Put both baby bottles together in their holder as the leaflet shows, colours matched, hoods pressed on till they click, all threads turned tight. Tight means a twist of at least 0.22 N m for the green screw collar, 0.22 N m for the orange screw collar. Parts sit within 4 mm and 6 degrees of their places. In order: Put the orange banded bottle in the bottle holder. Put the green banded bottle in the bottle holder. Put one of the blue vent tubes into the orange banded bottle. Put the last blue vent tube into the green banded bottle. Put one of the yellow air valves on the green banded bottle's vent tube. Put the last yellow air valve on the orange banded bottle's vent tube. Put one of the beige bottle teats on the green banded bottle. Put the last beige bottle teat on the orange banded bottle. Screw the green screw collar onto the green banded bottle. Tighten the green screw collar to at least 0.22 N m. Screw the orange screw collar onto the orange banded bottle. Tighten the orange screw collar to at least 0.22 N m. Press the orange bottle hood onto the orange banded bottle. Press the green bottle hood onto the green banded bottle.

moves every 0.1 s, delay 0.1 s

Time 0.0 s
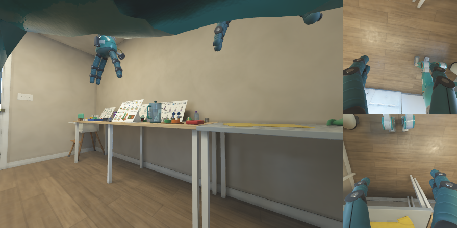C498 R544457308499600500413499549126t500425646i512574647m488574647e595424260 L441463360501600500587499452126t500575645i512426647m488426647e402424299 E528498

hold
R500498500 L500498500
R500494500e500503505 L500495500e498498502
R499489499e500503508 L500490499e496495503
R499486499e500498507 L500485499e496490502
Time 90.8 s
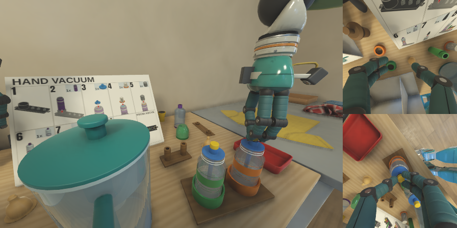C520 R546533307498600492480492402007t500487646i512512647m488511647e612459278 L403526305500600500599500511050t500534645i512467647m488467647e374445240 E495521

R500503500
hold
R500500500
hold
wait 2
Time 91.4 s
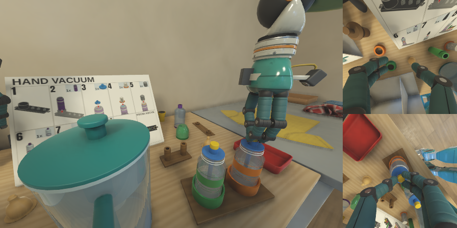C520 R546534307498600492480492402007t500488645i512512647m488511647e612459278 L403526305500600500599500511050t500534645i512467647m488467647e374445240 E495521

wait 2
Rt500503499i500497499m500498499 L508511495
Rt500501500i500499500m500499500 L516524489500500501500
Rt500499500i500501500m500501500 L523534484500500502500
R500498500t500498500i500503500m500502500 L526538482500500502500
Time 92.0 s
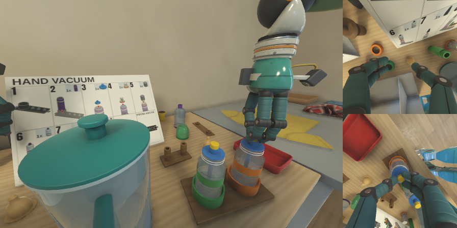C520 R546534307498600492480492402007t500487646i512512647m488511647e612459278 L406529304500600500599500511050t500534645i512467647m488467647e374447241 E495521

R500489500t500496500i500504500m500504500 L527539481
R499480504t500495500i500505500m500506500 L526537483500500501500e507510517
R496481520501500500500t500488500i500512500m500513500 L521530486
R492489537t500482499i500518499m500519499 L515522489501500501500
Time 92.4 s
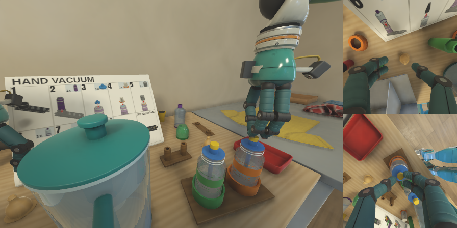C520 R546530307498600492480492402013t500484646i512515647m488514647e612457278 L417546296497600499599503511050t500534645i512467647m488467647e376451248 E495521

R489505546501500500500 L508513494
R488519548t500491500
R490531545502500499500t500497500m500504500e470518520
R491538541i500501500m500501500e471520518
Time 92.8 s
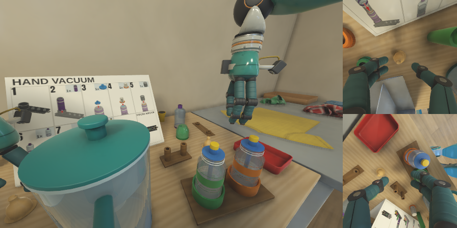C520 R542530326498600493480493402049t500466645i512532646m488532647e602461285 L423554292496600500599504511050t500534645i512467647m488467647e378454251 E495521

R492539536503500500500e473524515
R493539531e475525511
R494531525
R496526517
